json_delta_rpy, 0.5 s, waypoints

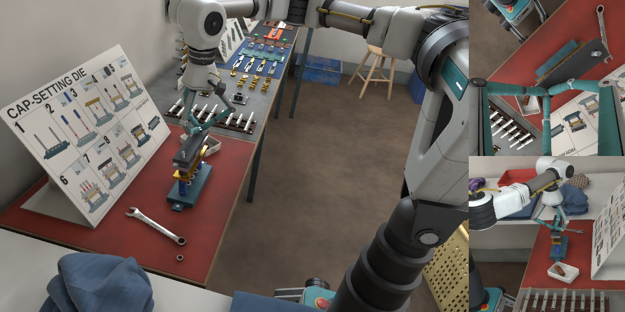R 537 -94 123, 0 0 -100, 94 34 0, 8, tips 0 -10 166, 9 5 167, -9 5 167. Base. Camera 313 574 597, 15 -79 -60, -96 -25 9

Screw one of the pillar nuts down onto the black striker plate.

{"arm": {"position": {"x": -0.8, "y": 0.4, "z": -1.2}, "rotation": {"roll": 0.0, "pitch": 0.2, "yaw": -55.1}, "grip": 0.00, "thumb": {"thumb_x": 0.0, "thumb_y": 3.4, "thumb_z": -1.2}, "index": {"index_x": -6.4, "index_y": -3.8, "index_z": -4.0}, "middle": {"middle_x": 6.8, "middle_y": -4.0, "middle_z": -3.8}}, "base": {"forward": 0.0, "left": 0.1, "turn_left": 0.0}}
